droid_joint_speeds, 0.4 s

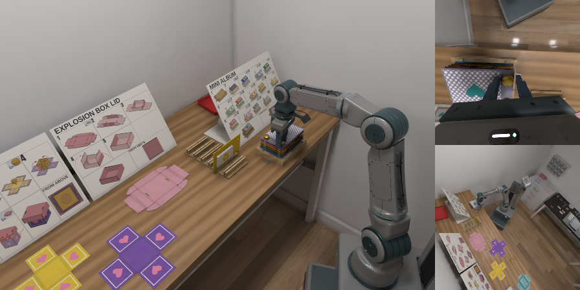R joints 56 15 21 88 -5 78 -16, 433 -302 101, 1 0 -100, 32 95 0, 36. Torso joints 229. Base. Camera 363 725 924, 24 -74 -63, -96 -27 -5

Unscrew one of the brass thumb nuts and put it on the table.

[-0.29, -0.02, -0.35, 0.00, 0.09, -0.01, 2.15, 0.67, 0.000, 0.000, 0.000, 0.000]
